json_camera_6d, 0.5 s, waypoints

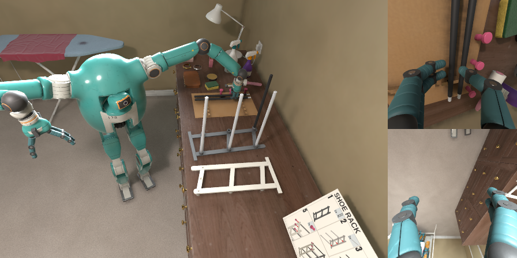R -564 74 942, 13 71 69, 89 -39 23, 126, tips 0 -75 146, 12 74 147, -12 74 147. L 279 -248 1681, -8 40 91, -10 -92 39, 24, tips 0 21 145, 12 -20 147, -12 -20 146. Base. Camera 1105, 4 -69 -72
{"right": {"position": [-0.564, 0.074, 0.942], "rotation": [-0.429, -0.589, 0.684, 0.894, -0.385, 0.229], "gripper": 0.126, "thumb": [0.000, -0.075, 0.146], "index": [0.012, 0.074, 0.147], "middle": [-0.012, 0.074, 0.147]}, "left": {"position": [0.279, -0.248, 1.681], "rotation": [-0.992, 0.055, -0.115, -0.096, -0.917, 0.387], "gripper": 0.024, "thumb": [0.000, 0.021, 0.145], "index": [0.012, -0.020, 0.147], "middle": [-0.012, -0.020, 0.146]}, "base": [0.000, 0.000, 0.000]}

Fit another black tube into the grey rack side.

{"right": {"position": [-0.565, 0.074, 0.942], "rotation": [-0.429, -0.589, 0.684, 0.894, -0.385, 0.229], "gripper": 0.126, "thumb": [0.000, -0.075, 0.146], "index": [0.012, 0.074, 0.147], "middle": [-0.012, 0.074, 0.147]}, "left": {"position": [0.279, -0.229, 1.725], "rotation": [-0.993, 0.050, -0.108, -0.088, -0.917, 0.388], "gripper": 0.024, "thumb": [0.000, 0.020, 0.145], "index": [0.012, -0.020, 0.146], "middle": [-0.012, -0.020, 0.146]}, "base": [0.000, 0.000, 0.000]}
